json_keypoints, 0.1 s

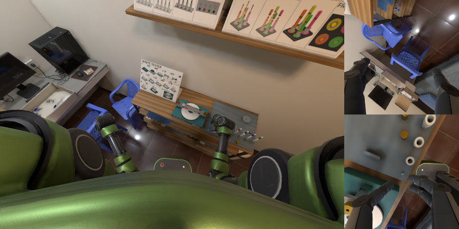R 452 -294 101, 0 1 -100, -99 -15 0, 32, tips 0 -25 146, 12 24 146, -12 24 146. L 327 461 224, 42 39 -82, -90 5 -44, 126, tips 0 75 145, 12 -74 147, -12 -74 147. Base. Camera 94 5 990, 44 4 -90, 8 -100 0
{"right": {"points": [452.2, -296.0, 221.1, 477.5, -290.6, 101.1, 426.0, -298.1, 101.1], "thumb": [0.0, -25.0, 145.7], "index": [11.5, 24.1, 146.1], "middle": [-11.5, 24.2, 146.1]}, "left": {"points": [276.3, 414.7, 322.4, 261.3, 464.8, 192.1, 392.5, 457.3, 256.0], "thumb": [0.0, 75.2, 145.4], "index": [11.5, -74.0, 146.6], "middle": [-11.5, -74.0, 146.6]}, "base": [0.0, 0.0, 0.000]}

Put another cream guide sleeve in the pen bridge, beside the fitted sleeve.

{"right": {"points": [433.8, -332.7, 203.6, 459.9, -331.2, 83.6, 407.1, -333.9, 83.7], "thumb": [0.0, -25.7, 145.5], "index": [11.5, 24.4, 146.2], "middle": [-11.5, 24.5, 146.2]}, "left": {"points": [276.1, 414.8, 322.4, 261.2, 465.0, 192.0, 392.4, 457.5, 256.0], "index": [11.5, -74.1, 146.5], "middle": [-11.5, -74.1, 146.5]}, "base": [0.1, 0.1, 0.000]}
